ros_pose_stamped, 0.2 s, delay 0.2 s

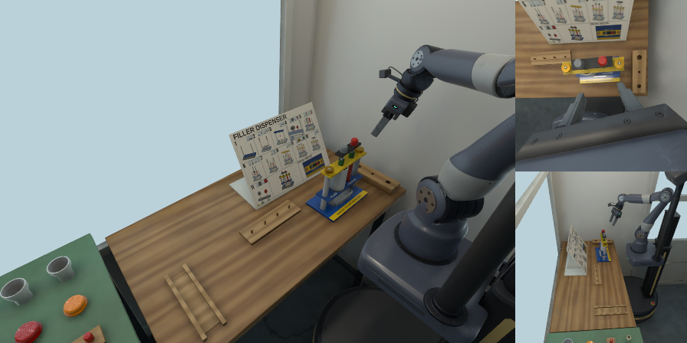R 319 -93 336, 33 8 -94, 24 -97 0, 60. Base. Camera -45 682 778, 62 -49 -62, -64 -77 -3
pose: {position: {x: 0.3189, y: -0.0927, z: 0.3360}, orientation: {x: -0.978, y: -0.118, z: -0.169, w: 0.019}}
gripper: {position: 0.0604}
base: {forward: 0.0000, left: 0.0000, turn_left: 0.000}

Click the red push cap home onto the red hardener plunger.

finished: true
